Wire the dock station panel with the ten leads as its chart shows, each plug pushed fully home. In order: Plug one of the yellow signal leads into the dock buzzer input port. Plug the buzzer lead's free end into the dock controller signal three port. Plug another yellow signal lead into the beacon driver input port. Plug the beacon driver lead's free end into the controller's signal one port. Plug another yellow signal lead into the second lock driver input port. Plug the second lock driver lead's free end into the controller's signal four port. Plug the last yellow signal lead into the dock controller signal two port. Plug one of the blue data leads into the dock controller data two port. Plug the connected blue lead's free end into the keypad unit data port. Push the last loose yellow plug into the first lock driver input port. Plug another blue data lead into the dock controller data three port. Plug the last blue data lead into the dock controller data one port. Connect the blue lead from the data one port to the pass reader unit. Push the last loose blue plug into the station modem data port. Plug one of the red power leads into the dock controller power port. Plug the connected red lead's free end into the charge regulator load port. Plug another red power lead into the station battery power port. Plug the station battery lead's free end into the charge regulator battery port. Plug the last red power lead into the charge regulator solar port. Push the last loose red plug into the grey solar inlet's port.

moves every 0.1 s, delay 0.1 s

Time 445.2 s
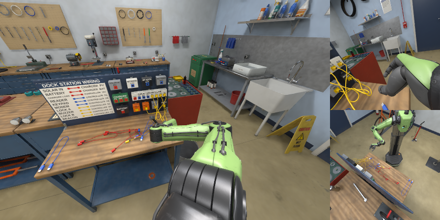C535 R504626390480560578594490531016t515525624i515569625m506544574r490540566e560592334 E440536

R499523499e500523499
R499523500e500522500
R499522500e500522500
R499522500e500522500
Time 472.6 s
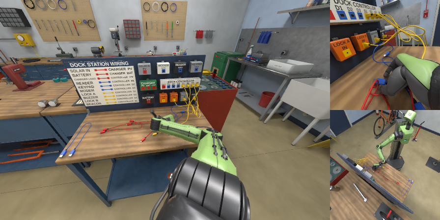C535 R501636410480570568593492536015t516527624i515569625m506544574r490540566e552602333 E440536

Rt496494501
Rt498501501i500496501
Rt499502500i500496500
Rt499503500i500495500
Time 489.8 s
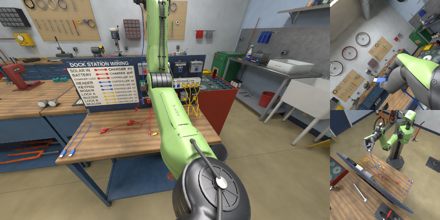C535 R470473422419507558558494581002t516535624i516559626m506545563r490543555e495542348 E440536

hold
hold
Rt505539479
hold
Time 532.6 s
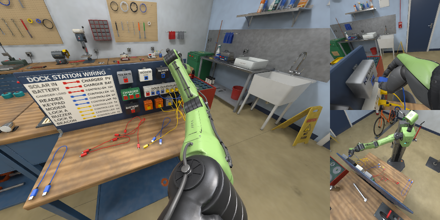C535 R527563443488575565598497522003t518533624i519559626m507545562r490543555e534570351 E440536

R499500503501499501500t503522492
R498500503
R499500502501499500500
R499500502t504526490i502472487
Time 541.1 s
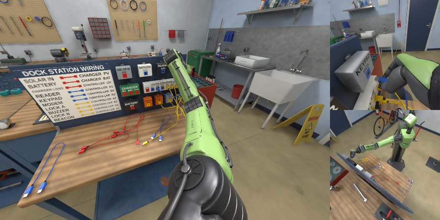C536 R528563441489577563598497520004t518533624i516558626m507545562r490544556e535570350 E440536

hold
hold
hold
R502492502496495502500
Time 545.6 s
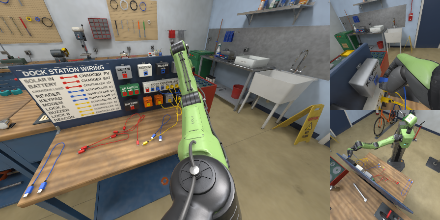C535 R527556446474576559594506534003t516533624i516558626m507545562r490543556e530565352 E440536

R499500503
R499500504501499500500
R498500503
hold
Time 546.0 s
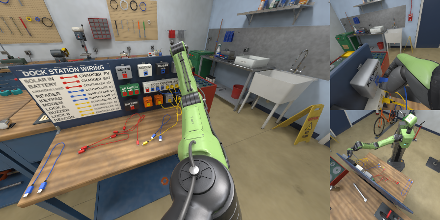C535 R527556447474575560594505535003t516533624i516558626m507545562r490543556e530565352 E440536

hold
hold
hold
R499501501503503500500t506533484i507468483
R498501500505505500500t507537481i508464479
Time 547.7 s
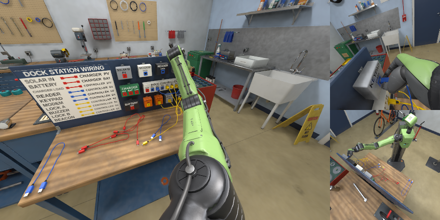C535 R526555449476567571596506527001t510536623i515560626m507545563r490543556e531568353 E440536

hold
R498502505499498499500t509535483i508460478
R500502503498498498500t509533484i508462479
R499502503498498498500t508524490i506471486m500500502r500499502
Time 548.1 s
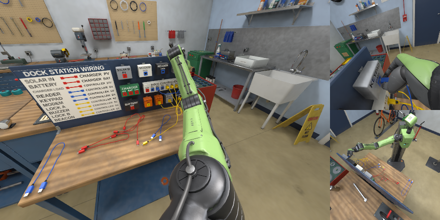C535 R526555449476568570596505528001t510536623i515560626m507545563r490543556e531568352 E440536

Rt506505498i502491496m499499507r500499505
Rt505492501i500506499m499500507r500498509
Rt504490501i499508499m499499509r500498508
Rt504490501i499509499
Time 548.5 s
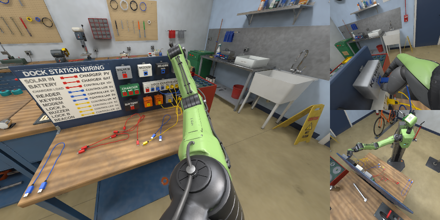C535 R526555448476569568596505529006t514532624i516562625m506544569r490541563e531567352 E440536

Ri499505500r500500503
Rt503494501i500501500m500500501
R500501501
Rt503496501r501500501
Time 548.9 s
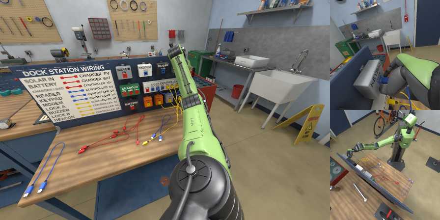C535 R526555449476569568596504529015t514526624i515568625m506543574r490540567e531567352 E440536

hold
Rt504497501
Rt504498501r500500499
hold
R500500499500501499500
R502499497500501498500
R503499495500501497500t504499500
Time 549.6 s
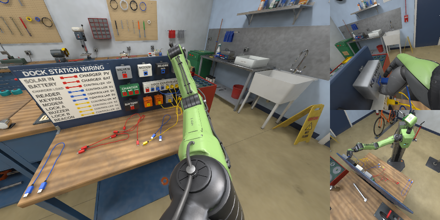C535 R526555448477569568596504529016t515525625i515568625m506543574r490540566e531567352 E440536

R502499495500501497500t501504500i500498500
R502498495500501497500t498506499
R502499495500501498500t498515496i501489497m500500498r500500498
R501500497500501499500t498503499i500498500m500500501r499500500
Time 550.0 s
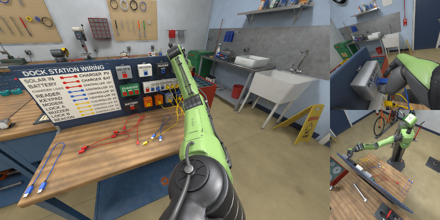C535 R527555446481570569596500527014t517527625i515567625m506543574r490540566e533568351 E440536

Rt500510497i501491498m500500499r500500498
Rt501519494i502484495m500500497r500500497
Rt502524491i503479491
Rm500500497r500500497
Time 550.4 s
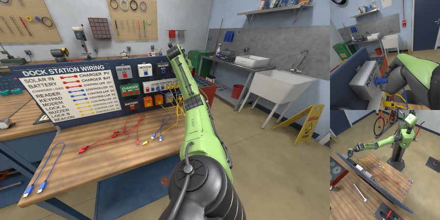C535 R528555446482570569596499527003t516533623i516560624m506543572r490540564e534568351 E440536

Rt503525490i504479491m500500497r500500497
Rm500500497
Rm500500497r500501497
Rm500500497
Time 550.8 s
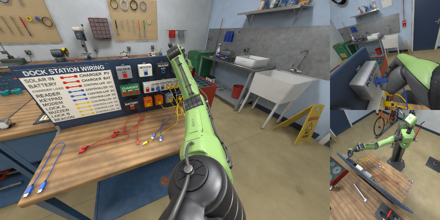C535 R528555446482570569596499527002t516534623i517559624m506543568r490540560e534568351 E440536

hold
R501499500t503528487i503475488m500500497r500501498
R501499500500499500500t504532484i504471485m500501498
R501500500499499500500t504533483i504470484m500501498
R500500500501500501500t505534483i505469484m500501499r500501499
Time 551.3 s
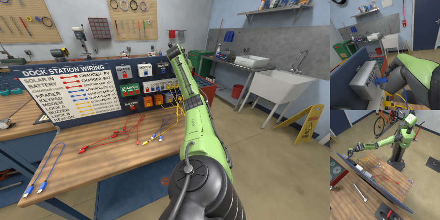C535 R528555446482570569596499527002t516535623i517559624m506544564r490542557e534568351 E440536

R499500501503502501500
R499500502504502502500
R498501503505503502500
R498502504505503502500
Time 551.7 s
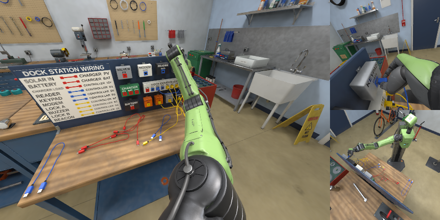C535 R527555446482568571597500525002t514535623i516560624m506545563r490543556e534568351 E440536

R498502504505503502500t506535483i507467483
R497502505505502502500
R497503506505502502500
R497503508505501502500
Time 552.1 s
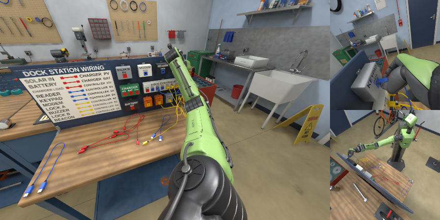C535 R526554447483562576598501521001t512537623i516561625m506545563r490543556e535570352 E440536

Ri507465481
R498504508
hold
hold
R500504505495497500500
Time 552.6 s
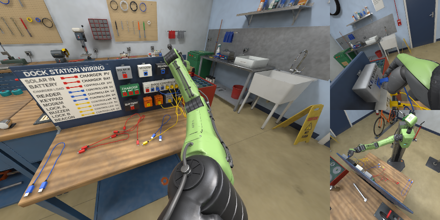C535 R526554448483559579598502519000t510538622i516561625m506545563r490543556e535570352 E440536

R501503502491496500500
R499503503495498501500
R498504504501501502500
R497504505504502502500
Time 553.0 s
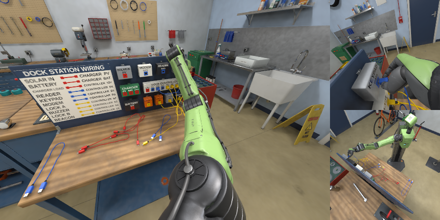C535 R527554447480565574598505521001t511537623i516561625m506545563r490543556e533568352 E440536

R496504506504502502500
R495504507504502502500
R495504508504501502500
R495505509504500502500
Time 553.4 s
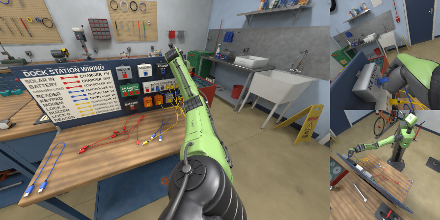C535 R526554448481560578598507518000t510538622i516561625m506545563r490543556e534569352 E440536

R495505510503500501500
hold
hold
R498505506494496498500
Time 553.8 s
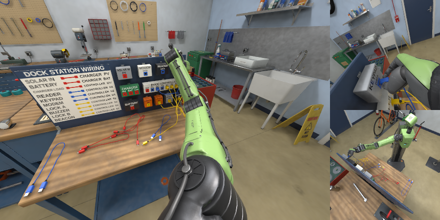C535 R526554448481557580598509517000t509538622i516561625m506545563r490543556e534570352 E440536

R500504502488493497500
R499505503492496499500
R497505504499500501500
R496504504503501502500
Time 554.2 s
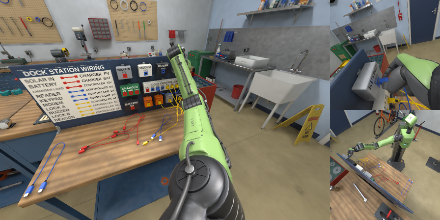C535 R527554447478565573597509521000t511538622i516561625m506545563r490543556e532568352 E440536

R495504506503501502500
R495505506503501501500
R495505507504501501500
R495505508504501502500
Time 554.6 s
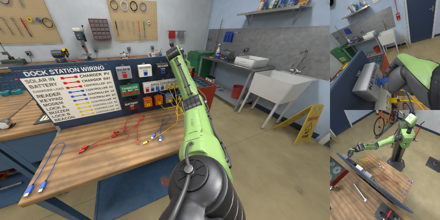C535 R526554448479561576598510519000t509538622i516561625m506545563r490543556e532569352 E440536

R494505509503501502500
R494506510503500501500
R494506511
R494506511502499500500
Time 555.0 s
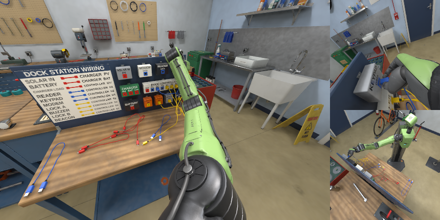C535 R525554449479558579598512517000t508538622i516561625m506545563r490543556e532569353 E440536

R495507510501499500500
R495507510
hold
R495507509499498499500t512531485i507466482
R498506507493493496500t511529487i506468484
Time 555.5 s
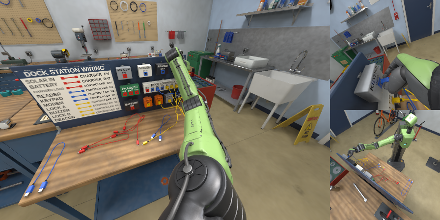C535 R525554449479558579598512517000t507539622i516561625m506545563r490543556e532569353 E440536

R501505504487489493500t511528488i506469485
R500505503490492495500t509520493i504477491m500500502r500499502
R499505503496496498500t507503499i501493498m500499504r500498506
Rt506491501i500505500m500499509r500498506
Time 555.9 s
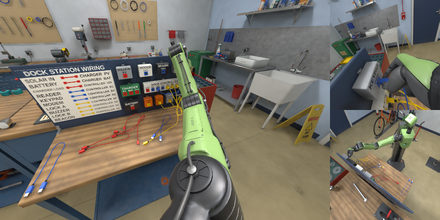C535 R527554447475569568596509526001t510537623i516561625m506544564r490542557e531566352 E440536

Rt505489502i499507501m500499506r500499506
R498503503t504489501i499508501r500499505
R500500500t501495501i499504501m500500502
Rt500499500i500501500m500500502r500500503
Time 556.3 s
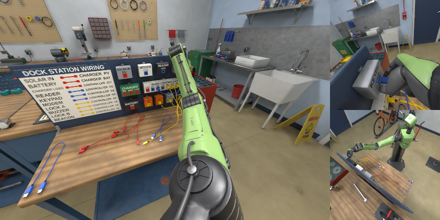C536 R526555447475569568596508527015t515525624i515568626m506543571r490540565e531566351 E440536

Ri500499500m500500502
Rm500500502
R499500500t500501500r500500499
hold
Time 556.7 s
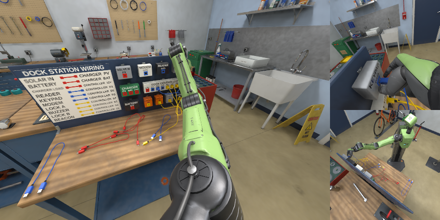C535 R526555447475569568596508527015t515525624i515568626m507543573r490540567e531566352 E440536

Rm500501501
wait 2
R501500498500500498500
R502499495499500497500
R503499494499500496500
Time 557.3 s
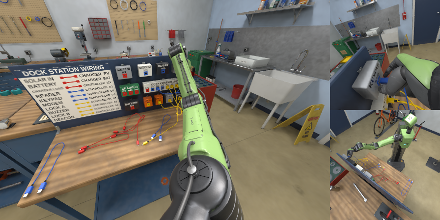C535 R526555447476569568596507527015t515526625i515568626m507544574r490540566e531567352 E440536

R503499495499500496500
R503500495499500496500
R502500495498500496500t500501500i500498500
R502500494498500496500t500507498i501492498m500500499
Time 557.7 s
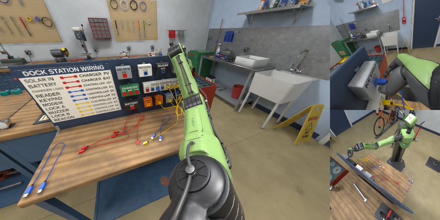C535 R528555445480572567596502527015t515526625i515568626m507544574r490540566e533567351 E440536

R502499495499500497500t500502500i500498500m499500500
R501499497499500498500t500508498i501492498m500500499r500500499
Rt501513496i502487496m500500497r500500497
Rt499498500i499502500m500500501r500500501
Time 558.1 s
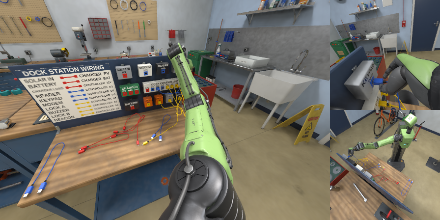C535 R529555443483574565596498527008t515530624i516563625m506544574r490540566e534567351 E440536

Rt500500501i500501500m500500501r500500501
Rt501510497i501491497m500500499r499500500
Rt502522492i503479492m500500497r500500497
R500500500t503525490i504478491m500500497
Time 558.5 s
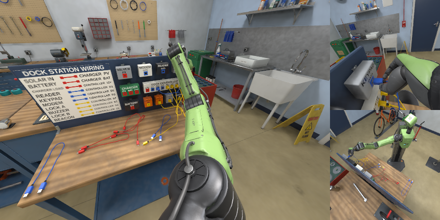C535 R529555443483574565596498527004t515532624i516559624m506544573r490540565e534567351 E440536

Ri504479491m500500497r500500497
Rm500500497r500500497
Rt502524490i504480491m500500497
Rt502525490m500500497r500501497
Ri504479491m500500497
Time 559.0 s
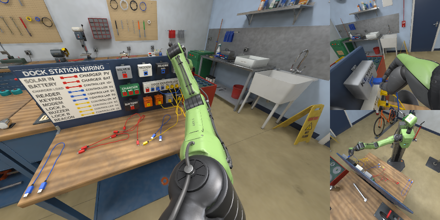C535 R529555443484574565596498527000t516534623i516555623m507544568r490540560e534567351 E440536

Rt503530487i505475487m500500497r500501497
R500500502497497500500t504534483i506471483m500500497
R500500503494494500500t505536482i507469482m500501498r500501498
R498501504t506532484i506471483m500501498
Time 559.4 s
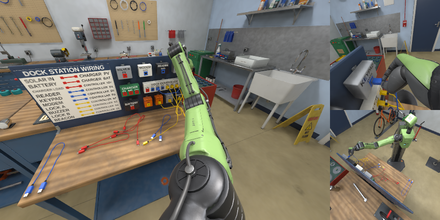C535 R529555443482576562596499529000t513539622i517553623m507544564r490542557e534567352 E440536

R497502504500498500500r500501499
R496503505502500501500t507532483i507470482
R496503506503501501500
R495503507504502501500
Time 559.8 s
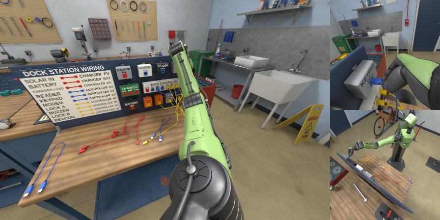C535 R529554443480576562595500531000t513539622i517554624m507545563r490543556e532566352 E440536

R495504508504502501500
R494504509504501501500
R494505510504501502500
R494505511
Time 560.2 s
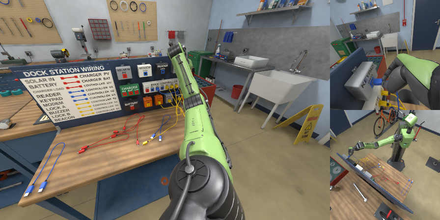C535 R528554444481573566596500527000t511540622i517554624m507545563r490543556e533567353 E440536

R493505512503499501500
R493506512t508532483i507468481
R493506512
hold
hold
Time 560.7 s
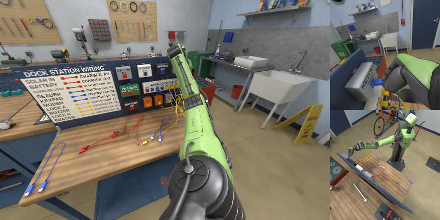C535 R528554445481571568597501526000t511540622i516554624m507545563r490543556e533568353 E440536

R496506506498499499500
R499507501495500499500
R498507501498502501500
R496504502504504503500
R495503503505504503500
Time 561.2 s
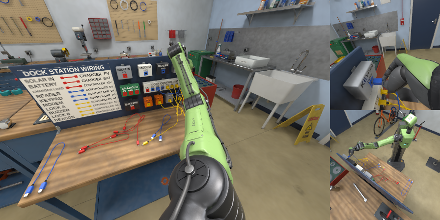C535 R529555442483573566597502524000t512541622i516554624m507545563r490543556e534567351 E440536

R495503505504502502500
R495503506503501501500
R494504506503501501500
R494504507504501502500
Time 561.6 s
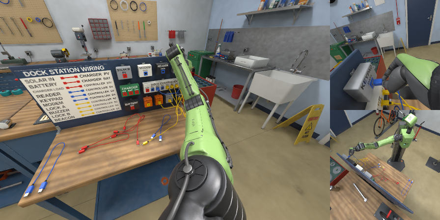C535 R528555443484569571598504519000t511541622i516554624m507545563r490543556e534568352 E440536

R494504508504501502500
R494505509503500501500
R494505510
R494505511501498500500
